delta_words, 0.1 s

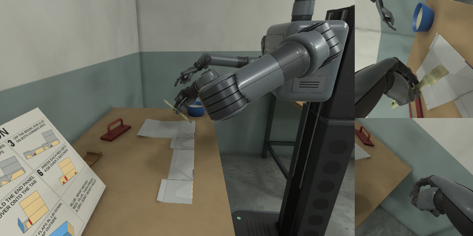R 46 308 1360, -18 98 0, -98 -18 0, 0, tips 35 77 94, 30 110 121, 6 40 65, -13 37 59. L -1 318 910, -66 75 -9, 14 0 -99, 8, tips 17 -34 123, 24 -57 125, 6 -58 124, -14 -43 56. Base. Camera 440, 0 37 93, 100 1 0

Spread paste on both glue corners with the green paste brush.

R right 0t501500501i500500500m500500500r500500500 L left 2 down 19 near 19 ccw 2 tipright 1 close 8t502481493i499511496m500508497r500500500 B500500500
